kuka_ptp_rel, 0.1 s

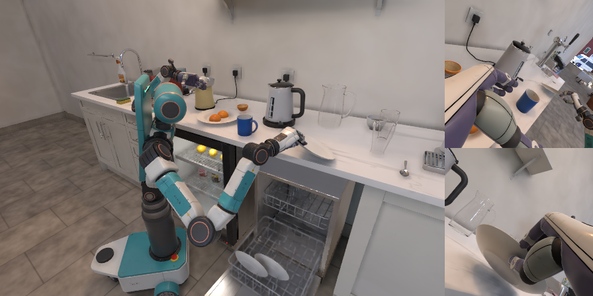R joints 53 47 -6 116 53 -46 11, 663 -244 805, 75 32 -58, 54 22 82, 0, tips 16 42 120, 18 58 122, 2 53 123, -12 51 118, -27 57 108. L joints 108 123 -35 133 151 -57 67, 281 250 953, 20 -92 -33, -98 -22 3, 93, tips 15 10 122, 21 -103 119, 4 -105 123, -13 -106 119, -28 -102 98. Torso joints 166. Camera 286 -1034 1232, 9 88 -47, 99 -12 -5

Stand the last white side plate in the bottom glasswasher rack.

R: PTP_REL {A1 0.55, A2 -0.02, A3 -0.14, A4 -0.12, A5 0.08, A6 -0.34, A7 0.09}
R: SET_thumb({thumb_x -1.1, thumb_y -0.1, thumb_z 0.0})
R: SET_index({index_x 0.8, index_y -1.6, index_z -0.9})
R: SET_little({little_x 0.1, little_y -1.4, little_z 0.0})
